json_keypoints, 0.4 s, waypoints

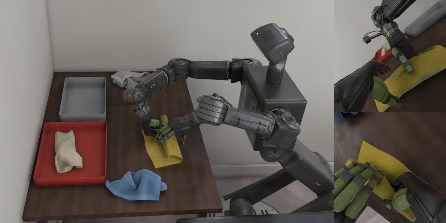R 422 -44 841, -92 1 -38, 38 11 -92, 19, tips 16 24 126, 22 60 127, 4 56 126, -13 52 123, -28 50 109. L 413 26 855, 28 2 -96, -96 -6 -28, 91, tips 15 5 125, 21 -101 126, 4 -102 126, -13 -101 122, -28 -100 104. Base. Camera 640 1392 1935, -12 -82 -56, -99 11 6
{"right": {"points": [532.9, -44.5, 887.2, 414.5, -45.7, 859.3, 429.3, -41.3, 823.5], "thumb": [15.7, 24.0, 125.6], "index": [21.9, 60.1, 127.0], "middle": [3.8, 56.0, 126.3], "ring": [-13.1, 51.6, 122.6], "little": [-28.0, 50.3, 108.9]}, "left": {"points": [379.5, 23.1, 970.6, 359.9, 22.5, 839.9, 466.3, 29.0, 871.1], "thumb": [15.2, 4.9, 124.9], "index": [20.5, -100.6, 125.6], "middle": [4.0, -101.8, 125.5], "ring": [-12.6, -100.8, 121.8], "little": [-28.1, -100.4, 104.4]}, "base": [0.0, 0.0, 0.000]}

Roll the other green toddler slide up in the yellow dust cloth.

{"right": {"points": [533.3, -44.2, 886.5, 417.7, -44.6, 851.9, 426.8, -41.9, 829.9], "thumb": [16.5, 50.3, 117.9], "index": [20.5, 44.6, 121.6], "middle": [4.3, 48.9, 123.1], "ring": [-12.2, 47.3, 120.8], "little": [-27.9, 50.3, 108.9]}, "left": {"points": [380.9, 23.4, 952.9, 362.3, 23.2, 822.2, 467.5, 29.6, 853.4], "thumb": [15.2, 5.6, 124.8], "index": [20.5, -98.5, 125.5], "middle": [4.0, -100.2, 125.5], "ring": [-12.6, -100.5, 121.8], "little": [-28.1, -99.9, 104.9]}}
